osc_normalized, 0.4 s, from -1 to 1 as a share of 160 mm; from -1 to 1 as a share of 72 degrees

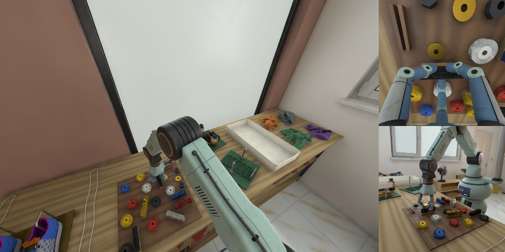R 539 143 49, -1 -1 -100, -89 45 1, 25, tips 0 -20 145, 17 8 145, -19 11 146. Base. Camera 49 172 780, 73 -36 -58, -44 -90 0

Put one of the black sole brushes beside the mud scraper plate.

[-0.111, -0.325, 0.263, 0.000, -0.001, -0.097, 0.86, 0.000, 0.000, 0.000, -0.003, 0.006, -0.001, 0.000, 0.000, 0.000, 0.000, 0.000, 0.000]
